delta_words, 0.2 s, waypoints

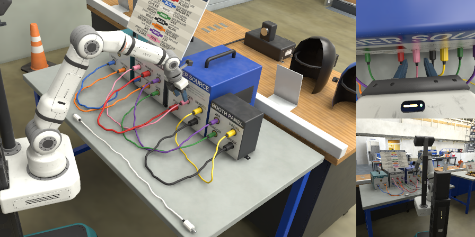R 88 989 1540, 29 92 25, 67 -1 -74, 43. Base. Camera 1162, 4 59 81, 100 -7 0

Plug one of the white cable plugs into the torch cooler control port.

R left 30 up 10 ccw 6 B500500500
